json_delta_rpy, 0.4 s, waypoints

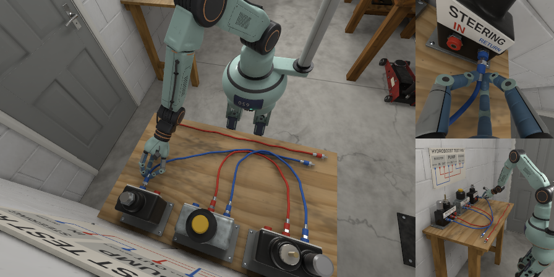R 586 -294 951, 78 -25 -58, -22 -97 12, 4, tips 0 -20 144, 5 2 148, -4 2 147. Base. Camera 740 57 1631, -45 -22 -86, -29 95 -8

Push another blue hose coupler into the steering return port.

{"arm": {"position": {"x": 14.1, "y": -0.8, "z": -0.5}, "rotation": {"roll": 0.0, "pitch": -0.1, "yaw": 0.0}, "grip": 0.35, "thumb": {"thumb_x": 0.0, "thumb_y": 32.3, "thumb_z": -21.5}, "index": {"index_x": -42.7, "index_y": -23.4, "index_z": -50.9}, "middle": {"middle_x": 41.0, "middle_y": -23.3, "middle_z": -50.4}}, "base": {"forward": -0.1, "left": 0.0, "turn_left": 0.0}}
